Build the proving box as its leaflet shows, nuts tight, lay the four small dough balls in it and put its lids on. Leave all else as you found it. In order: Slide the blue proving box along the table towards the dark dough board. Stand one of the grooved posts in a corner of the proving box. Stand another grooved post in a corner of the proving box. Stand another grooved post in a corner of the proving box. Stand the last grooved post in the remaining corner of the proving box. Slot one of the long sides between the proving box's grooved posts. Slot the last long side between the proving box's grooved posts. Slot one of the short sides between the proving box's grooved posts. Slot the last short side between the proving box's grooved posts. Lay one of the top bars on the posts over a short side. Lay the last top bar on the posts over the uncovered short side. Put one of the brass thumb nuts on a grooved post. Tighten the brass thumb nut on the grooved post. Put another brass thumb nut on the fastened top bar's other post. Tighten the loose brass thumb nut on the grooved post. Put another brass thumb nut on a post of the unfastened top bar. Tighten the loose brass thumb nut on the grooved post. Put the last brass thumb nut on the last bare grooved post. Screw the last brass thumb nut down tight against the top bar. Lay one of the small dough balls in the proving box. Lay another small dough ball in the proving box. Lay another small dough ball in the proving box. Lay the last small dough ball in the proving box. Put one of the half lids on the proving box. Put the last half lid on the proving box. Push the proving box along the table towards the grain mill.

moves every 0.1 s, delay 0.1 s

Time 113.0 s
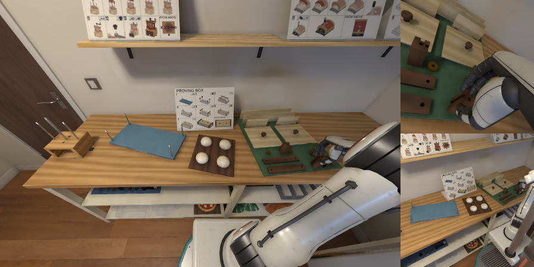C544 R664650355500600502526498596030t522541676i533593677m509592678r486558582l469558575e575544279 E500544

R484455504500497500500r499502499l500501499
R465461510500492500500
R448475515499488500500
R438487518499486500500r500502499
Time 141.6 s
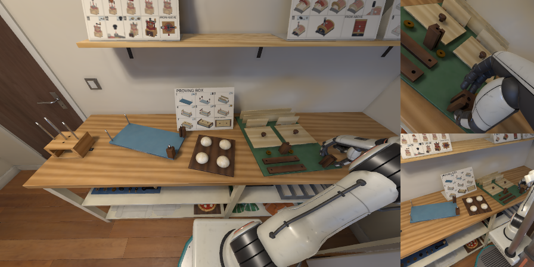C544 R678653355499600502474498597048t522532676i534601678m509601678r486557594l469555584e599564286 E500544

hold
R499499499t500504501i500494500m500495500
hold
Rt500504500i500494500m500495500
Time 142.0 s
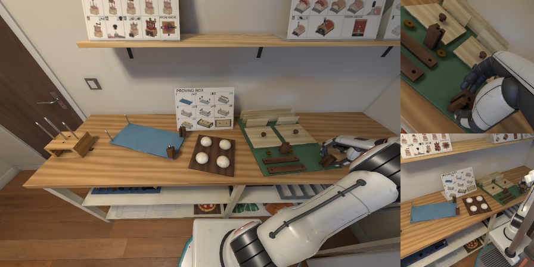C544 R678653355499600502474498597043t522534677i534598678m509598678r486557594l469555584e599564285 E500544

Rt500505500i500494500m500495500
Rt499505500i500494500m500495500
Rt499504500i500494500m500495500
Rt500506498i499496499m500498499r500500499
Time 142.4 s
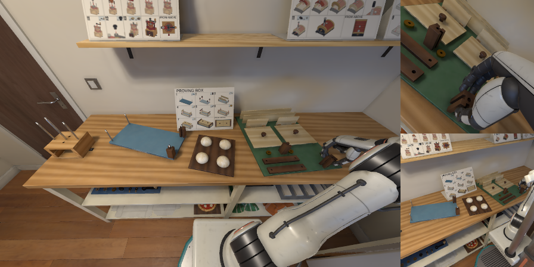C544 R678653355499600502474498597033t521538677i534591679m509593678r486557594l469555584e599564285 E500544

Rt502519495i498492497m500492497r500500496l501501497
Rt503531490i497486495m500487494l501501496
Rt504534489i498484495m499485494r500500496
Ri498483495m499484494r500500496l501501496
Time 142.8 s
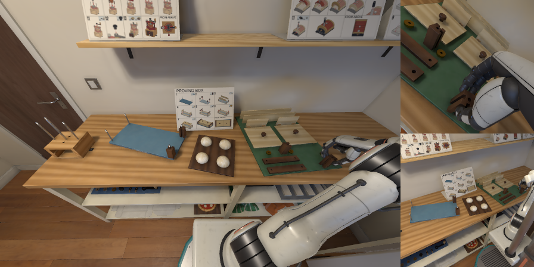C544 R678653355499600502474498597030t521540676i533591678m509592678r486557590l470556581e599564285 E500544

Rr500500496
Rr500501496l501501497
Rr500501496l500501497
hold
